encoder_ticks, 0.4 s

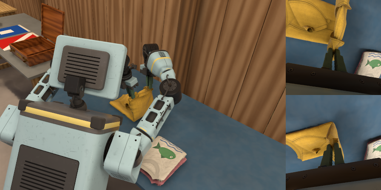R joints 151 21 -97 60 -66 114 -112, 593 -192 163, -22 -7 -97, -43 -89 16, 7. L joints 153 -1 -84 81 110 -85 59, 467 -131 165, 10 -22 -97, -45 -88 16, 8. Torso joints 229. Base. Camera -456 -453 872, 78 22 -58, 29 -96 3
3770,2292,940,2736,1295,3350,770,7,3788,2032,1087,2969,3297,1082,2716,8,229,0,0,2048

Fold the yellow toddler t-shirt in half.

3771,2295,940,2740,1295,3349,771,5,3789,2030,1087,2968,3297,1082,2717,6,229,13,25,2049
